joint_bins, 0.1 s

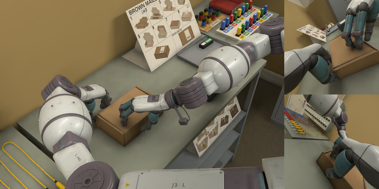R joints 90 36 -91 117 12 -57 71, 678 79 74, 31 17 -93, 81 47 36, 52, tips 21 23 153, 30 95 155, 6 96 154. L joints 94 34 -77 66 115 -61 -68, 838 106 51, 1 -13 -99, -7 99 -13, 46, tips 22 -25 153, 30 -91 155, 6 -92 155. Torso joints 467. Base. Camera 141 670 952, 48 -56 -68, -76 -65 0

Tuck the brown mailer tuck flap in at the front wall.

128 128 128 128 128 128 128 107 128 128 128 128 128 128 128 127 128 128 128 128 128 128 128 128 100 128 128 128 128 128 128 128 128 128 128 128 128 128
